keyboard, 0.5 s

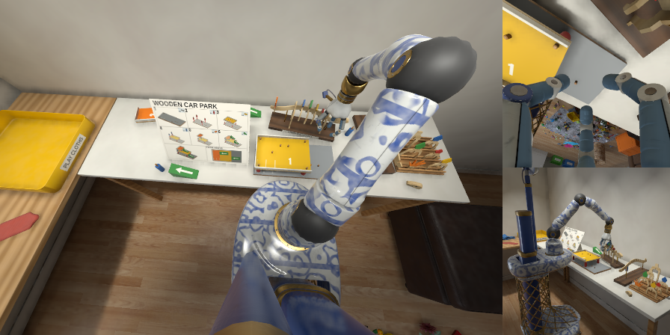R 337 613 453, -6 98 -17, 100 4 -7, 46, tips 0 -31 147, 27 16 147, -27 16 146. Base. Camera 784, 0 92 40, 100 0 0

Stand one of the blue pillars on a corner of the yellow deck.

> d78 r18 w30 i1 e20 l1
